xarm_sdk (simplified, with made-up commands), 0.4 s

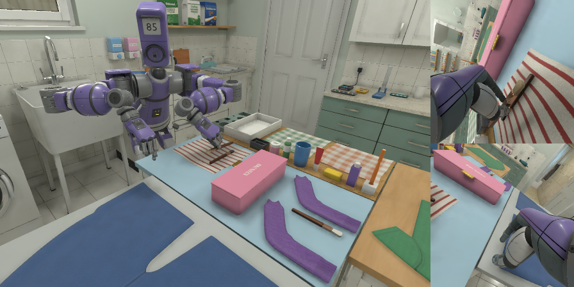R 569 -209 102, 3 6 -100, 96 27 5, 17, tips 15 24 125, 15 69 126, 7 43 74, -10 40 66. L 547 93 53, -4 51 -86, -97 -21 -7, 1, tips 14 -35 124, 16 -60 125, 7 -44 64, -10 -42 57. Base. Camera 1348 -424 542, -76 48 -45, 52 85 3
right.set_servo_cartesian([569.1, -209.5, 102.4, 177.4, -2.9, 105.7])
right.set_gripper_position(151)
right.move_thumb(15.1, 24.1, 124.7)
right.move_index(15.3, 69.3, 125.9)
right.move_middle(6.6, 42.9, 73.8)
right.move_ring(-10.1, 39.9, 65.5)
left.set_servo_cartesian([547.1, 93.3, 53.2, -175.0, 30.3, -75.3])
left.set_gripper_position(13)
left.move_thumb(13.8, -35.5, 124.1)
left.move_index(15.7, -59.7, 125.3)
left.move_middle(6.7, -44.1, 64.4)
left.move_ring(-10.1, -42.4, 57.1)
base.move(0.0, 0.0, 0.0)

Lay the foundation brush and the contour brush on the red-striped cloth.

right.set_servo_cartesian([569.1, -208.6, 102.5, 177.4, -2.8, 105.7])
right.set_gripper_position(149)
right.move_thumb(15.2, 24.1, 124.7)
right.move_index(15.2, 69.2, 125.8)
right.move_middle(6.6, 43.0, 74.0)
right.move_ring(-10.1, 40.0, 65.1)
left.set_servo_cartesian([545.1, 89.3, 22.0, -175.2, 29.8, -73.4])
left.set_gripper_position(0)
left.move_thumb(14.7, -42.6, 122.2)
left.move_index(16.7, -52.3, 123.2)
left.move_middle(6.7, -45.3, 63.2)
left.move_ring(-10.1, -42.6, 55.9)
base.move(0.0, -0.2, 0.0)
